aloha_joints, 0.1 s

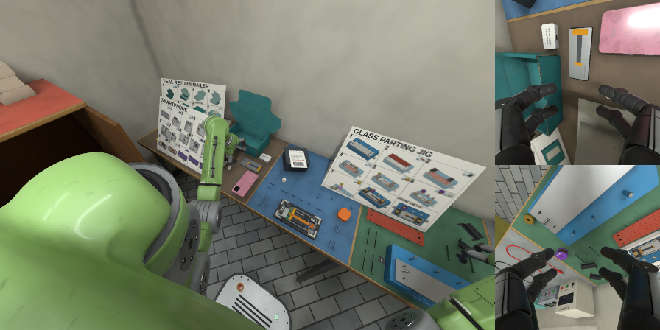R joints 31 4 55 71 118 143 39, 514 -482 146, 24 -26 -94, 63 77 -5, 69, tips 18 -42 144, 18 43 145, -18 42 145, -18 -42 145. L joints 29 -9 65 63 53 -119 15, 555 402 99, 44 0 -90, -90 0 -44, 59, tips 18 37 138, 18 -37 138, -18 -38 138, -18 38 138. Torso joints 700. Base. Camera 98 42 691, 54 35 -76, 54 -84 0
[0.513, -0.156, 1.141, 1.106, 0.925, -2.082, 0.266, 0.47, 0.018, 0.037, 0.138, 0.018, -0.037, 0.138, -0.018, -0.038, 0.138, -0.018, 0.038, 0.138, 0.536, 0.074, 0.961, 1.241, 2.058, 2.496, 0.678, 0.54, 0.018, -0.042, 0.144, 0.018, 0.043, 0.145, -0.018, 0.042, 0.145, -0.018, -0.042, 0.145, 0.700, 0.000, 0.000, 0.000]

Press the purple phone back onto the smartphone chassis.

[0.513, -0.156, 1.141, 1.107, 0.925, -2.082, 0.266, 0.47, 0.018, 0.038, 0.137, 0.018, -0.038, 0.138, -0.018, -0.038, 0.138, -0.018, 0.037, 0.138, 0.595, 0.159, 0.850, 1.279, 2.137, 2.463, 0.913, 0.54, 0.018, -0.042, 0.144, 0.018, 0.043, 0.145, -0.018, 0.042, 0.145, -0.018, -0.042, 0.145, 0.700, 0.000, 0.000, 0.000]
